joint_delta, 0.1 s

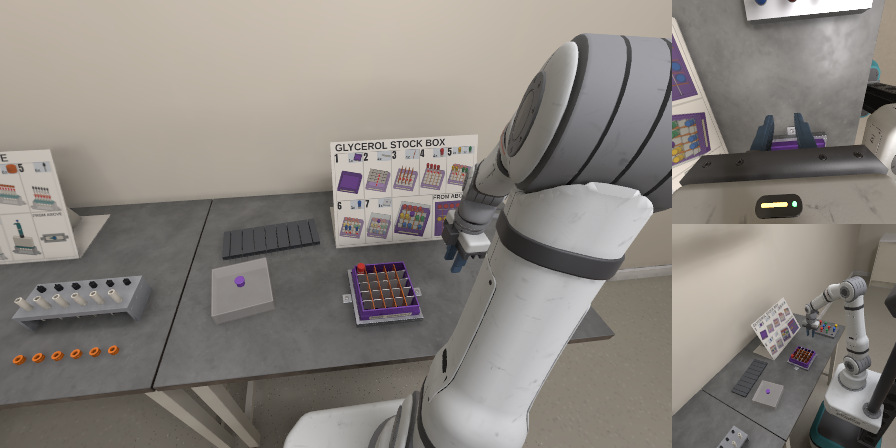R joints 29 12 123 0 45 62, 415 -195 897, -1 1 -100, -100 2 1, 29. Torso joints 402. Base. Camera 6 140 1439, 73 -9 -68, -12 -99 0

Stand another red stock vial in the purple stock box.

R563523468494507441500
